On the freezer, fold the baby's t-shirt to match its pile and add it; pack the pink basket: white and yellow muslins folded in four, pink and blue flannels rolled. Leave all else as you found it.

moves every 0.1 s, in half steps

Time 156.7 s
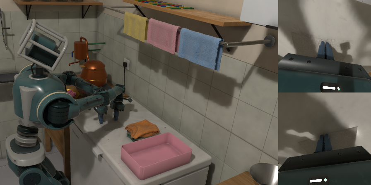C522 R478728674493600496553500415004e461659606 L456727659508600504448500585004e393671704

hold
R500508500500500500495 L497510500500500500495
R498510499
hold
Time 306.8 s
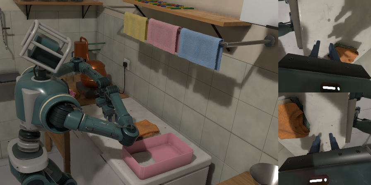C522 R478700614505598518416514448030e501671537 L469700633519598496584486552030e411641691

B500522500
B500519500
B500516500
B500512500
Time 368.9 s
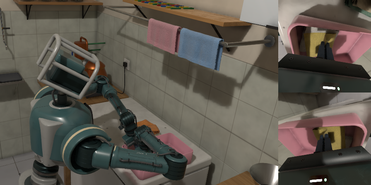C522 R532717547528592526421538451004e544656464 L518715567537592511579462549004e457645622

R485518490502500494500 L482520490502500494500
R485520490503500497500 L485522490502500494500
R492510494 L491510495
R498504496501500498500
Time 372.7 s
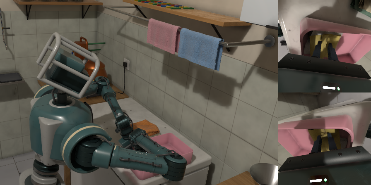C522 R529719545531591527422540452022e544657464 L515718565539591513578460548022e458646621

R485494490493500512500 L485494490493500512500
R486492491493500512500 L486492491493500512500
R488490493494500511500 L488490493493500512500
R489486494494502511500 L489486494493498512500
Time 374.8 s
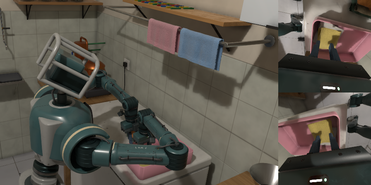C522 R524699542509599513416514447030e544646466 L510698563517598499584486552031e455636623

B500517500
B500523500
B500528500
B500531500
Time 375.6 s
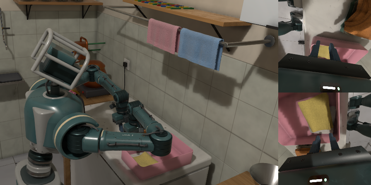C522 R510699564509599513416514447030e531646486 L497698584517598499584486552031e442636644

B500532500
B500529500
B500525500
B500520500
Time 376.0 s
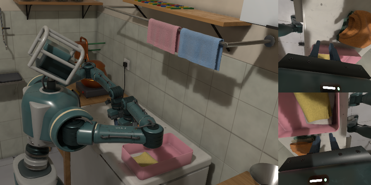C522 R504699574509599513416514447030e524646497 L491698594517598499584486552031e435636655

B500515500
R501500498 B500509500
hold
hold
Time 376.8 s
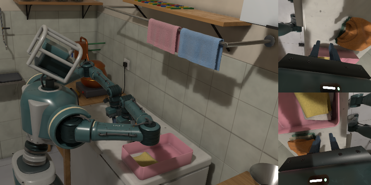C522 R501699578509599513416514447030e522646501 L488698599517598499584486552031e433636659

hold
R500496500 L500496500
R500484500e500484500 L500484500e500484500
R500468500e500468500 L500468500e500468500
R500456500e500458500 L500456500e500458500
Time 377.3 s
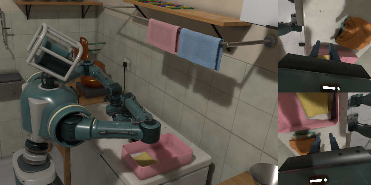C522 R501696578509599513416514447030e522642501 L488695599517598499584486552031e433633659

R500448500e500454500 L500448500e500454500
R500450500e500452500 L500450500e500454500
R500456500e500454500 L500456500e500456500
R500458500e500458500 L500458500e500456500
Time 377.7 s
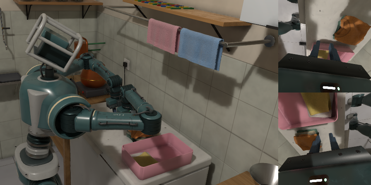C522 R501684578509599513416514447030e522632501 L488683599517598499584486552031e433623659

R500458500e500458500 L500458500e500456500
R500460500e500458500 L500460500e500458500
R500458500e500458500 L500460500e500458500
R500464500e500462500 L500464500e500462500
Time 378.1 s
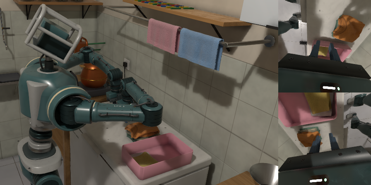C522 R501675578509599513416514447030e522622501 L488674599517598499584486552031e433613659

R500478500e500470500 L500476500e502470501
R500492500
hold
hold
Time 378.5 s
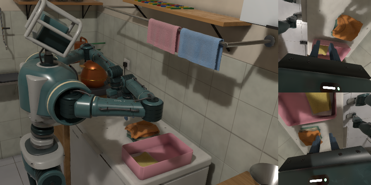C522 R501672578509599513416514447030e522619501 L488671599517598499584486552031e433610659

hold
hold
R500496500505510504514 L499496504496490499513
R501494498508520509500 L497494510488480498500
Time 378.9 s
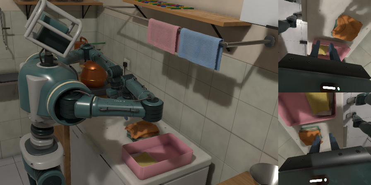C522 R501672578508599514414514450030e522619500 L488671599518598498582486555033e432610659

R500494500510522510500 L498494512486476499500
R500494503510522510500 L501492508487476497500
R500494503511524512500 L502492507487474497500
R499492504510524513500 L502492507486474499500
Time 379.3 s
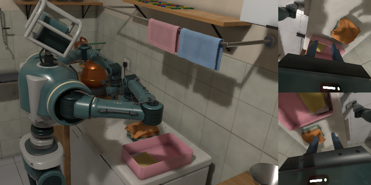C522 R502671579503598521406510467044e522621496 L488669601521597491570491571044e428611663

R499492504508522512500 L502492507486476499500
R501490506508524512500 L502492507486476499500
R499490507510524513500 L503490505486476499500
R499490507510524513500 L503488505484476497500
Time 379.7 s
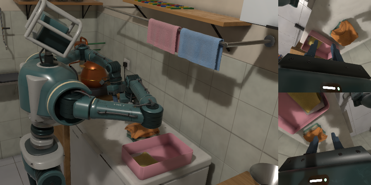C522 R501669580498596527401502485044e521622493 L488667603524596485556499583044e424613666

R501490506510524513500 L503488505484476497500
R501488506510524513500 L502490507484476500500e482500509
R501488506509524515500e497498487 L503488505484476500500
R502488507509524515500 L505486507484474500500
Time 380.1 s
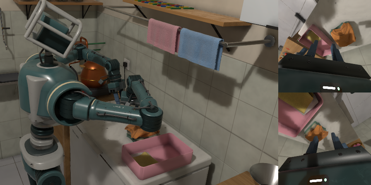C522 R501666581494594535400492504044e521623490 L489664604529593478539509591044e419614668

R501486508509522515500 L505486507483474499500
R501486508509522515500 L506486505483476499500
R502486507509524515500 L506486505483476499500
R502486507509524515500 L506486505484478500500
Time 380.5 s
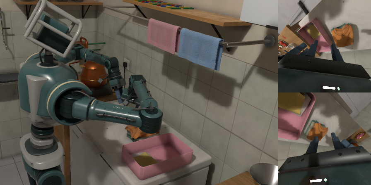C522 R502663583491590542404481520044e520623487 L490661605534590472521521595044e415615670

R502490504505514509500 L505490504490486500500
hold
hold
hold
L500500500500500500500
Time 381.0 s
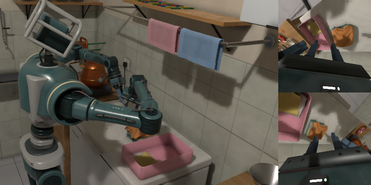C522 R502662584490589545406476526044e520624486 L491660606536588470516526595044e414615671

L501496498496494502500
L504490498489486501500e489484504
L507482495479476501500e483476504
L509474495470468501500e476474507
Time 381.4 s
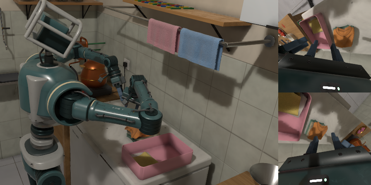C522 R502662583490589545406476526044e520624486 L492658605539586466505534594044e412613671

L514464496462458502500e472466506
L518454500452448505500e468462505
L523442503442444504500e459460505
L527430512434438505500e454464506
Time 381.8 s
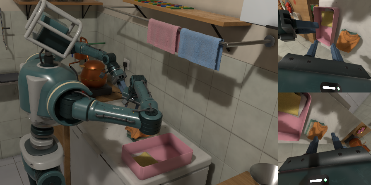C522 R502662584490589545406476526044e520624486 L495648605552573455473564572044e405605672

L528418523425434506500e448462504
L529408534418434505500e445462501
L529398547413434501500e444466498
L527392561409438497500e442472499
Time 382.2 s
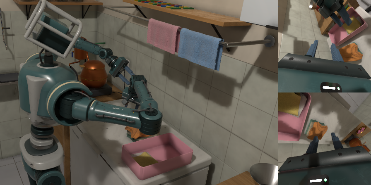C522 R502662584490589545406476526044e520624486 L502628612575544450451587502044e393596673

L520392571409444495500e446478497
L511392581408450492500
L501400584414458488500
L495410584421464486500
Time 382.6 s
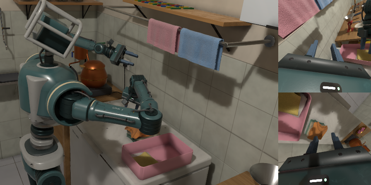C522 R502662584490589545406476526044e520624486 L504605629593508464468565431044e382593672

L490424578432470485500e464488494
L488442568445478485500e472488493
L488456552459484487500e478494495
L489472535472490490500e487498497
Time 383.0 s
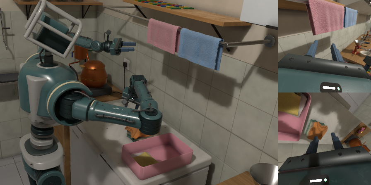C522 R502662583490589545406476526044e520624486 L501591644597486483488531406044e375592671

L494486516485494496500e493498499
L499496504e498498499
hold
hold
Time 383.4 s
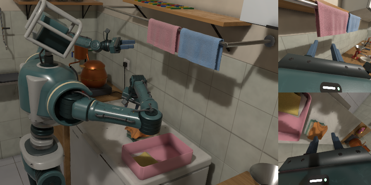C522 R502662583490589545406476526044e520624486 L500589647598483486491525404044e374592671

hold
R499498502
R497496503502504504500e500492500
R496492507505512509500e499486492
R494486513507520516500e501480493
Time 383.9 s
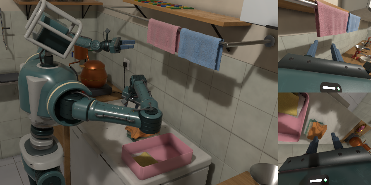C522 R502661584489588547408473529044e520622486 L500589646598483486491525404044e374592671

R492476519511526525500e496472492
R494468523515536533500e496470486
R496460527517544540500e494464485
R497450529519550547500e491456482
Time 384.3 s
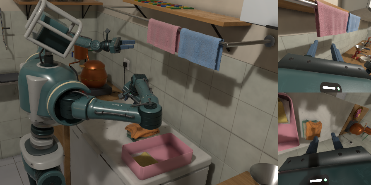C522 R500654590483579559428449547044e519616483 L500590646598483486491525404044e374591671

R503438531522554555500e488452477 L500500500
R513428531526558563500e486456473
R526420529528562570500e483456470
R536410522531562575500e479454469
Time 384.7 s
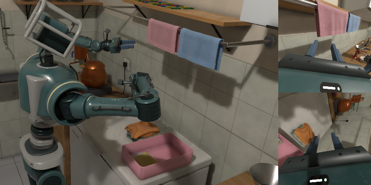C522 R503639596483557580484418555044e516605478 L500589646598483486491525404044e374591671

R547404515533558576500e477458468
R559398507537556577500e477466465
R568396496542554578500e475470467
R572398484544548575500
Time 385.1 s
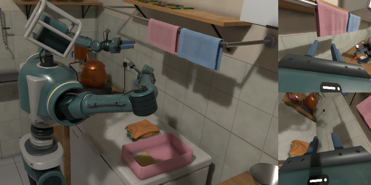C522 R515617598497525597553418523044e511597471 L500590646598483486491525404044e374592671

R573404475546540569500
R571412468546534561500
R563424464542528553500e479484478
R556436463538522545500e481484482
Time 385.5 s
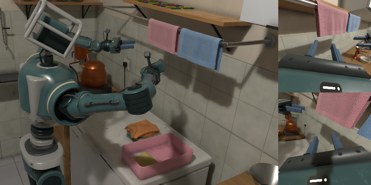C522 R529600592517498599584447485044e506593464 L500590646598483486491525404044e374592671

R545450467532516534500e486490486
R532466474522512523500
R518480484513508513500
hold
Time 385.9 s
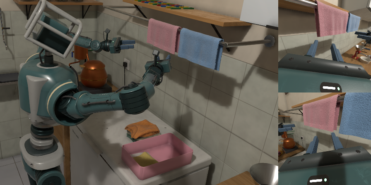C522 R538590586530483594590474466044e504592462 L500590646598483486491525404044e374592671

R500500500502500501500
hold
R500500500
R502500501
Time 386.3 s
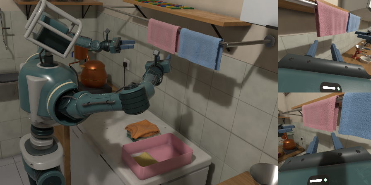C522 R538589586531482594590475466044e504592462 L500590646598483486491525404044e374592671

R509498508 L510496500
R517496514 L521492499
R522496518 L527490499
R522496518 L527490499
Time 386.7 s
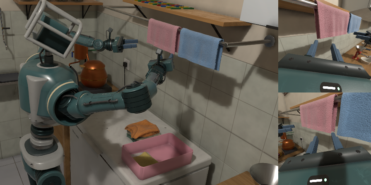C522 R542589589531483594590475466044e506592465 L505588646598483486491525404044e378590671

R520496517 L526488500
R520496517 L524490499
R516496518 L525492498
R510496519 L523494498500500497500
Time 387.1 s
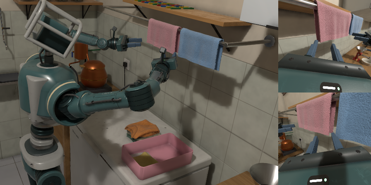C522 R546588593531483594590475466044e508592469 L510586646598483486491525404044e383588670

R508496519 L521496497
R506496521 L520498498500500500500
R506496521 L521496497e521488494
R505496519 L520496498e519488492
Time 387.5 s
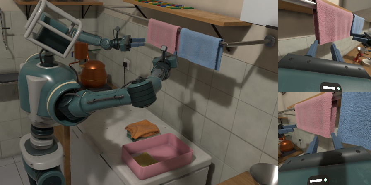C522 R547587597531483594590474466044e510591473 L515585645597482486491525404044e388586669

R504498511 L513498497
hold
hold
R500498500
hold
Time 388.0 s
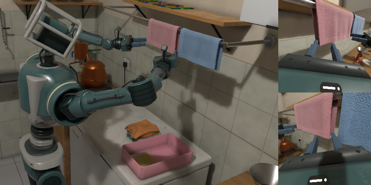C522 R547587598531483594590475466044e510590475 L516585645597482486491526404044e390586669

R502500504 L504498501
R504498511 L511498499
R506496518 L518498497
R506498521 L520498498
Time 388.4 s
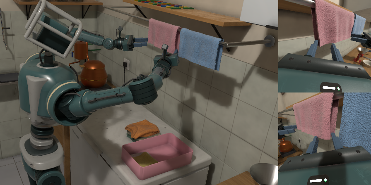C522 R548586601531483594590474466044e511590477 L519584645597482486491526404044e392585668

R506498521 L520496498
R506496518 L518496497
R506496515 L515496497
hold
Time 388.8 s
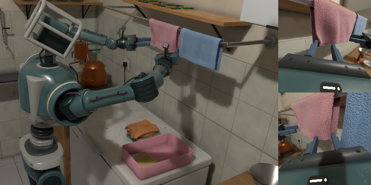C522 R550585605531483594590475466044e512589481 L522583644597482486491526404044e396585667

hold
R498500499500500500490 L497500500500500500492
hold
hold
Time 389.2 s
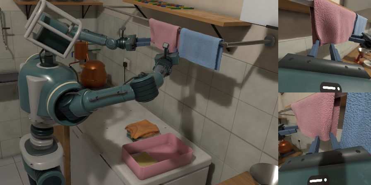C522 R550585604531483594590475466034e512589481 L522583644597482486491525404036e396585667

hold
R500500500500500500490 L500500500500500500491
R500500500500500500490
hold
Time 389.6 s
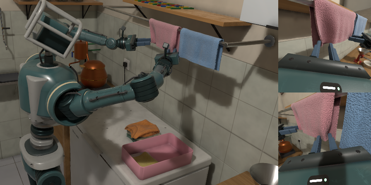C522 R550586604531483594590475466024e512589481 L522583644597482486491525404027e396585667

R500500500500500500503
R500500500500500500493 L502500501500500500491
hold
hold
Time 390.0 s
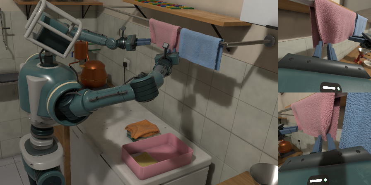C522 R550586604531483594590475466017e512589481 L522583644597482486491525404018e396585667

hold
R500500500500500500492 L498500499500500500492
hold
L500500500
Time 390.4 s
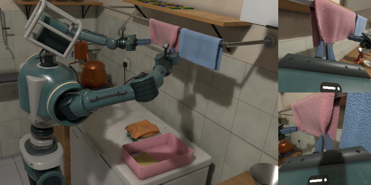C522 R550585604531483594590475466008e512589481 L522583644597482486491525404009e396585667

hold
hold
hold
hold
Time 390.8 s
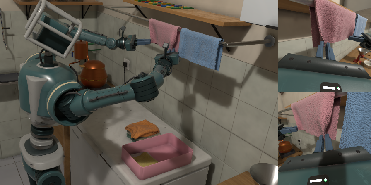C522 R550586604531483594590475466008e512589481 L522584644597482486491525404009e396585667

hold
hold
hold
hold
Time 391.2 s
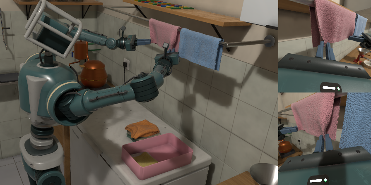C522 R550586604531483594590475466008e512589481 L522584644597482486491525404009e396585667

hold
hold
hold
hold
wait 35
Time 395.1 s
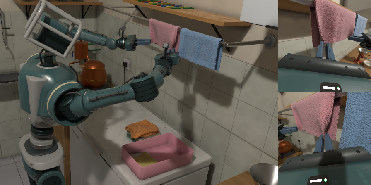C522 R550586604531483594590475466008e512589481 L522584644597482486491525404009e396585667

R500500500500500500495 L500500500500500500495
L500500500500500500495
hold
hold
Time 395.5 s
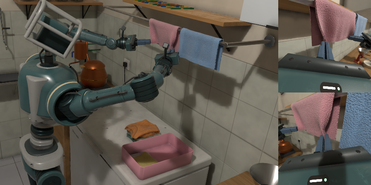C522 R550586604531483594590474466004e512589481 L522584644597482486491525404003e396585667

hold
hold
hold
hold
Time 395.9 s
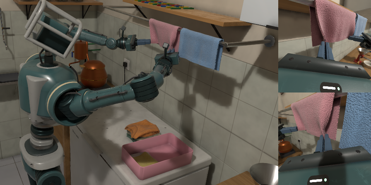C522 R550586604531483594590474466004e512589481 L522584644597482486491525404003e396585667

hold
hold
hold
hold
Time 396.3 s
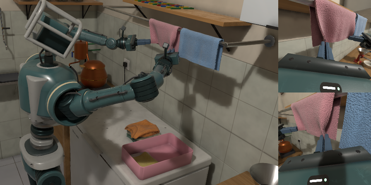C522 R550585604531483594590474466004e512589481 L522584644597482486491525404003e396585667

hold
hold
hold
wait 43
R500500500500500500511 L500500500500500500512
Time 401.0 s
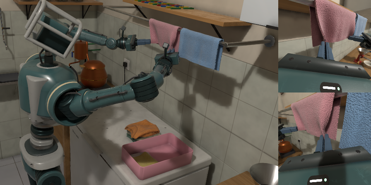C522 R550586604531483594590474466004e512589481 L522584644597482486491525404004e396585667

R500500500500500500526 L499500502500500500527
R498500499 L497500500
R498500496500500500517 L497500500500500500518
R498502493502500507500 L493500502494502501500
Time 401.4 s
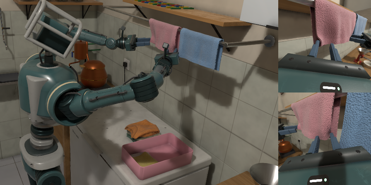C522 R549586604531483594590475465035e512589481 L522583644597482486491525404035e395585667

R498502490504498514505 L489502501486502501505
R498500490506496515500 L487502503482502503500
R497502487506496515505 L487500503483502504505
R497504487504498517500 L489500501485504503500
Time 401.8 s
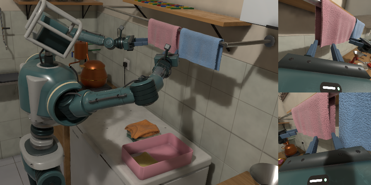C522 R549586601531483594593487467045e512591478 L519584645598483486488513401045e393586669

R497500487504498517505 L489502501483504502505
R498500490506496515500 L489502504483502502500
R498502490506496515500 L489500504485502503500
R501502493502498510500 L493500502490502502500
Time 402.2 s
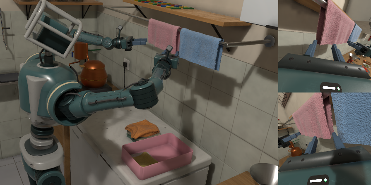C522 R548586599531483594595499469050e512593476 L517584646598483486486501401050e390589670

R500500497
hold
hold
L501500498
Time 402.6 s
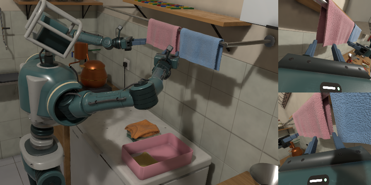C522 R548586599531483594595500469050e512594475 L516584646598483486486500401050e390589670

hold
hold
hold
hold
